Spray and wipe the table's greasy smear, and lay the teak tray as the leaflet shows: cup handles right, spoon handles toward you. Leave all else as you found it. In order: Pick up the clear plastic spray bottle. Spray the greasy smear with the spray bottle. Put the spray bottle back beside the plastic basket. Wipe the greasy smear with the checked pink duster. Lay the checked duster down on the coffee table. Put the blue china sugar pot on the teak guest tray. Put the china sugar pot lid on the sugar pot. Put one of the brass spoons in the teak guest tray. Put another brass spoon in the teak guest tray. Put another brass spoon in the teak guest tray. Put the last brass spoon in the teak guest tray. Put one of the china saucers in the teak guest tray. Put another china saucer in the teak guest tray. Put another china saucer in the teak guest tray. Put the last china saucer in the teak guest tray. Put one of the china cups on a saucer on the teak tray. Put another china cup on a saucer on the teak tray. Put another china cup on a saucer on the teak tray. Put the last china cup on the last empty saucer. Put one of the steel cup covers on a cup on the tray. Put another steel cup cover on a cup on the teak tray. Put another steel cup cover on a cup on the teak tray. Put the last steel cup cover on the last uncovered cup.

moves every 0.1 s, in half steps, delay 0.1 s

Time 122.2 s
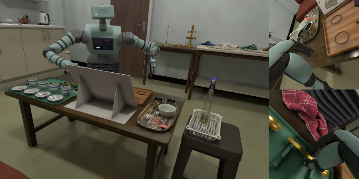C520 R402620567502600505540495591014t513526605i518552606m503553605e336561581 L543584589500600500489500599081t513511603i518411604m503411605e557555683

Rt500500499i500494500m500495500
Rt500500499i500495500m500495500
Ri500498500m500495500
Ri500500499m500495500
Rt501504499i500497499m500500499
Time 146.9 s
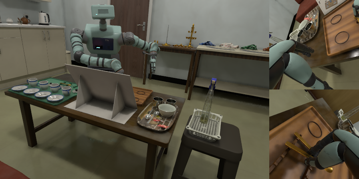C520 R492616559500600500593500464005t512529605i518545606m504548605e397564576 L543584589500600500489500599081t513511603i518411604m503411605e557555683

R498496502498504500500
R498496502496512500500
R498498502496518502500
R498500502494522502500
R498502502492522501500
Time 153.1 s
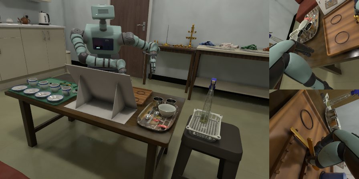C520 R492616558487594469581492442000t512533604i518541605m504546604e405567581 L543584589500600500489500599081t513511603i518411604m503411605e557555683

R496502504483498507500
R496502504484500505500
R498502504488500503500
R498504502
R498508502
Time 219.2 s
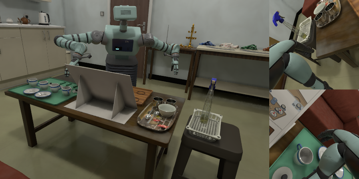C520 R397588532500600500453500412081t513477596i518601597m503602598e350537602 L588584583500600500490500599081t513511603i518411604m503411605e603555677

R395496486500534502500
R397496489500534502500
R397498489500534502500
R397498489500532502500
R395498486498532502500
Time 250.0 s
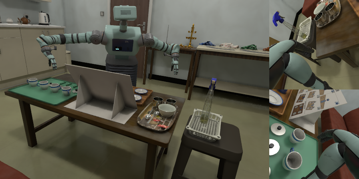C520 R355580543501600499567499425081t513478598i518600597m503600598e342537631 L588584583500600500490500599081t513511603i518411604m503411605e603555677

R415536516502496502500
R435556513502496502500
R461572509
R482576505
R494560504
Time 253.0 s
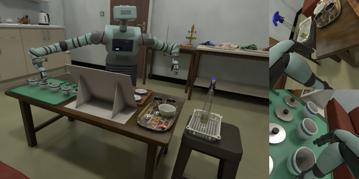C520 R337606546500600500569500428078t513494604i517582606m503587605e345553628 L588584583500600500490500599081t513511603i518411604m503411605e603555677

R502532502t500500501i501504499m500498501
R500520502i501503499m500499500
R502508502i501504499
Ri500503499
Ri500502499
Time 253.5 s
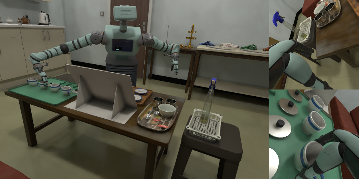C520 R337614546500600500569500428074t513495605i518581607m503583605e347558627 L588584583500600500490500599081t513511603i518411604m503411605e603555677

R500496502i500502499
Rt500501499i500504498m500497500
Rt500503499i500503498m500495500
Rt500503499m500495500
Rt500505500m500495500
Rt500506500i500503498m500495500
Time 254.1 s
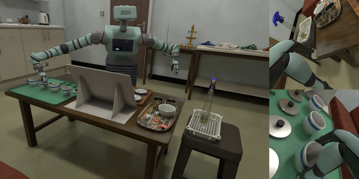C520 R337614546500600500569500428069t513498604i518580607m503579605e347558627 L588584583500600500490500599081t513511603i518411604m503411605e603555677

Rt500506500i500503498m500495500
Rt500506500i500507498m500495500
Rt500506500m500495500
Rt500505500m500495500
Rt500502500m500499500
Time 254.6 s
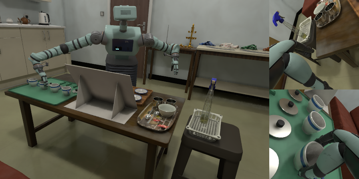C520 R337614546500600500569500428059t513506604i517583606m503572605e347558627 L588584583500600500490500599081t513511603i518411604m503411605e603555677

Rt500506500i500499500m500499500
Rt500509500i500497501m500497500
R500494502t500508500
R500476502m500495499
R502452502
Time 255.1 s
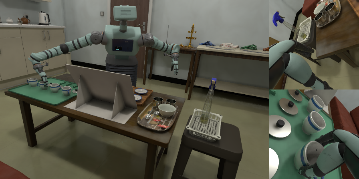C520 R337613546500600500569500428056t513508604i517581607m503573606e347558627 L588584583500600500490500599081t513511603i518411604m503411605e603555677

R504428502
R508410501t499506500
R526412498
R546428495e489456507
R571452491e492464501
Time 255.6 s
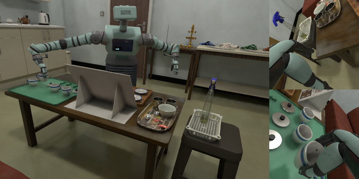C520 R340595545500600500569500428056t513509605i517581607m503573605e343547630 L588584583500600500490500599081t513511603i518411604m503411605e603555677

R591472488e496478498
R603486487500502498500
R607492488
R609496488498502498500
R609496486498504498500
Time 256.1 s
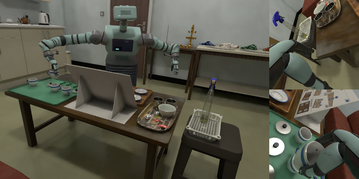C520 R365588542500600501568501427056t513509605i517581607m503573605e342540629 L588584583500600500490500599081t513511603i518411604m503411605e603555677

R609496486500504498500
R609494486500506498500
R609494486498506500500e514488443
R607496486498506500500e518516441
R607496486498508498500e525542438
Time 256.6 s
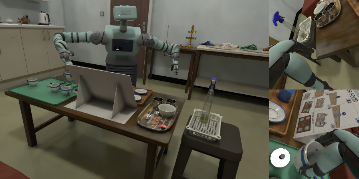C520 R395588537499600501565501424056t513509605i517581607m503573605e344533617 L588584583500600500490500599081t513511603i518411604m503411605e603555677

R609496486498508498500e533560434
R609494484498508498500
R611492484498508498500
R611494486498510498500
R609494486498510500500
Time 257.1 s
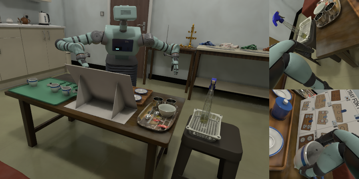C520 R424588533500600501559501419056t513509605i517581607m503573605e354547599 L588584583500600500490500599081t513511603i518411604m503411605e603555677

R609494486498510500500
R609496486498512498500
R609496486498514498500
R609496486498514500500
R607496488500514500500
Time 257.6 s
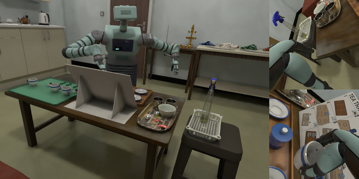C520 R454588528500600500549500413056t513509605i517581607m503573605e376558579 L588584583500600500490500599081t513511603i518411604m503411605e603555677

R607496488500514500500
R607496486498514498500
R607496486498516498500t498506500m501494500
R605496487498518500500
R603498487498518500500
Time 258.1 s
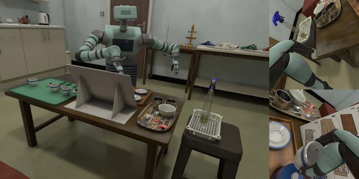C520 R484588523500600500536500407056t513509605i517581607m503573605e406560567 L588584583500600500490500599081t513511603i518411604m503411605e603555677

R595510487498516498500
R581524490500514498500
R557542494500510498500
R532556496498506498500
R514552499
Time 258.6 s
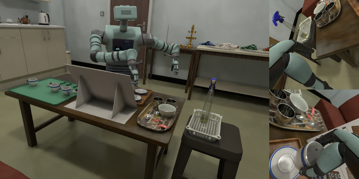C520 R508593520500600501523501403056t512509605i517581607m504573606e433559567 L588584583500600500490500599081t513511603i518411604m503411605e603555677

R502538500t501506499
R496518502
hold
R498498502
hold
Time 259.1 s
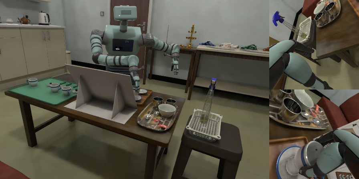C520 R511602519500600500522500402056t513509604i517581607m504573606e435562569 L588584583500600500490500599081t513511603i518411604m503411605e603555677

R498500502
R494512502500502502500
R492524503500504504500
R494530504
R498528502500502500500
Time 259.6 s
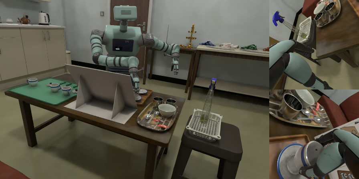C520 R510606519499600500520500402056t513509604i517581607m504573606e435563570 L588584583500600500490500599081t513511603i518411604m503411605e603555677

R498520502
R498514502
R498506502500500500500
hold
hold
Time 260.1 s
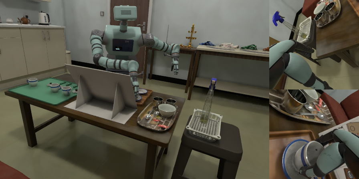C520 R510612519499600500519500402056t513509604i517581607m504573606e436565571 L588584583500600500490500599081t513511603i518411604m503411605e603555677

hold
Rt500505500i500499500m500495499
Rt500502500i500499500m500498500
Rt500499500i500501500m500501500
Rt500499500i500503499m500502500
Rt500498500m500502500
Rt500498500m500503500
Rt500496500m500504500
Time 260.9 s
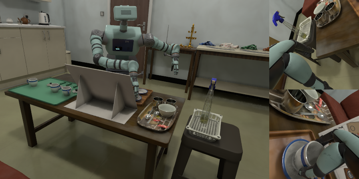C520 R510612519498600500519500402059t513506604i517580607m504575605e436566571 L588584583500600500490500599081t513511603i518411604m503411605e603555677

Rt500496500i500503499
Rt500498500i500504499
Rt500499500
R498494502t500499500m500501500
R498476502t500495500i500505499m500503500
R498454502t500495500i500505498m500502500e499480488
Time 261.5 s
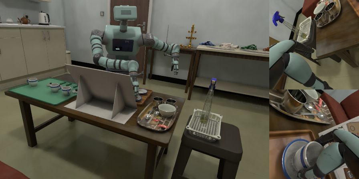C520 R510611519498600500519501402066t513502604i517582606m504579605e436566571 L588584583500600500490500599081t513511603i518411604m503411605e603555677

R498430502i500505499
R498412502i500502499
R490404503i501500500
R480404503500504500500i500498501
R462422501500508500500i500497501
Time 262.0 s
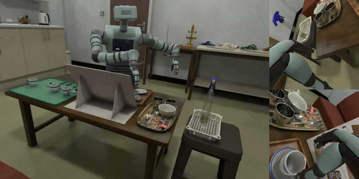C520 R508590520499600500519500402074t513498604i518587605m504581605e434559567 L588584583500600500490500599081t513511603i518411604m503411605e603555677

R440444502502512502500i500496500e463488487
R416468504502518502500i500495500e442500492
R400484503500522500500
R394494502500522500500i500499500
R393498504502522500500
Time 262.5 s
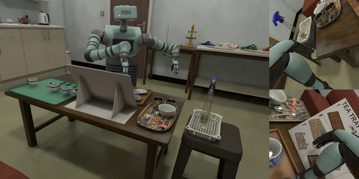C520 R488580520499600500504500400071t513498604i518581605m504581605e421558565 L588584583500600500490500599081t513511603i518411604m503411605e603555677

R391498504502522500500
R392498502502522502500
R392500502500524502500
R391500504500524502500
R391498504502522500500
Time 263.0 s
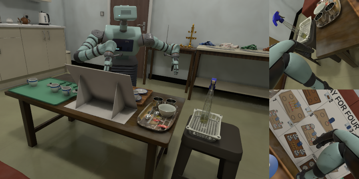C520 R459580521500600500483500401071t513498604i518581605m504581605e400562570 L588584583500600500490500599081t513511603i518411604m503411605e603555677

R392498502502522500500
R392500502500522500500
R391500504500522502500
R391498504502524502500
R392498502502524500500
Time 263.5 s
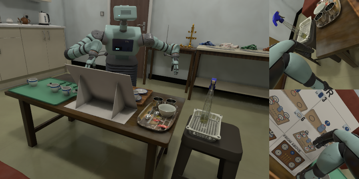C520 R429580522500600500464500407071t513498604i518581605m504581605e378560579 L588584583500600500490500599081t513511603i518411604m503411605e603555677

R394498502500522500500
R393498504500522500500
R396504503500522500500
R402516503500520502500
R418536502500516502500
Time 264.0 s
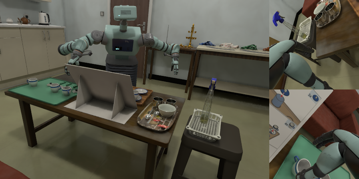C520 R401581522501600500445501417071t513498604i518581605m504581605e361554592 L588584583500600500490500599081t513511603i518411604m503411605e603555677

R438554502500514502500
R462568503
R482570503498504500500
R492554501
R498534502
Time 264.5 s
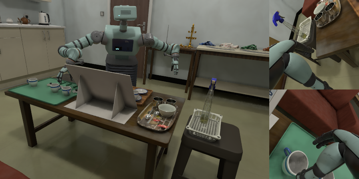C520 R388598522501600500438500422071t513498604i518581605m504581605e357558601 L588584583500600500490500599081t513511603i518411604m503411605e603555677

R500516502
hold
hold
hold
R504514502t500498500i500502500m500502500
R506532502
